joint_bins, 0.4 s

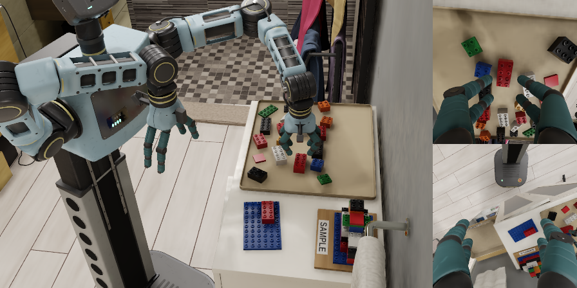R joints 157 29 -124 117 -36 76 153, 338 -84 285, 0 0 -100, 0 100 0, 112, tips 19 -66 131, 19 66 131, -19 66 131, -19 -66 131. L joints 99 53 -108 99 -89 84 -110, 484 274 73, -3 9 -100, -90 -44 -1, 39, tips 18 28 131, 19 -28 131, -19 -27 131, -19 27 131. Torso joints 796. Base. Camera 984 -759 1062, -47 61 -64, 83 55 -8

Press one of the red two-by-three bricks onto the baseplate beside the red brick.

128 128 128 128 128 128 128 255 128 128 128 128 128 128 128 128 128 128 128 128 124 167 132 113 128 121 70 90 128 128 128 128 128 128 128 128 128 128 128 128 128 128 128 128
